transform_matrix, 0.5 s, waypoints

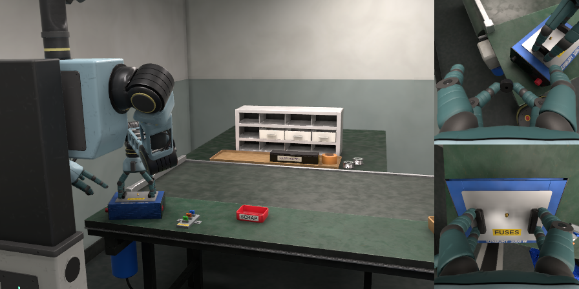R 467 38 76, 0 0 -100, 32 -95 0, 96, tips 19 -55 132, 19 57 132, -19 57 133, -19 -56 133. L 420 195 100, 64 -30 -71, -43 -90 0, 112, tips 19 75 127, 19 -75 127, -19 -18 130, -19 18 130. Base. Camera -918 -730 591, 92 31 -22, 31 -95 -2
right matrix: 0.946 0.323 0.000 0.467 0.323 -0.946 -0.002 0.038 0.000 0.002 -1.000 0.076; gripper: 0.096; thumb: 0.019 -0.055 0.132; index: 0.019 0.057 0.132; middle: -0.019 0.057 0.133; ring: -0.019 -0.056 0.133
left matrix: 0.638 -0.427 0.641 0.420 -0.303 -0.904 -0.301 0.195 0.708 -0.002 -0.706 0.100; gripper: 0.112; thumb: 0.019 0.075 0.127; index: 0.019 -0.075 0.127; middle: -0.019 -0.018 0.130; ring: -0.019 0.018 0.130
base: 0.000 0.000 0.000

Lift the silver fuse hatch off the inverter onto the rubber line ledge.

right matrix: 0.975 0.220 0.000 0.495 0.220 -0.975 -0.002 -0.027 0.000 0.002 -1.000 0.102; gripper: 0.081; thumb: 0.019 -0.018 0.131; index: 0.019 -0.002 0.124; middle: -0.019 -0.002 0.124; ring: -0.019 0.001 0.124
left matrix: 0.638 -0.427 0.641 0.420 -0.302 -0.904 -0.302 0.194 0.709 -0.001 -0.706 0.101; middle: -0.019 -0.001 0.123; ring: -0.019 0.001 0.123
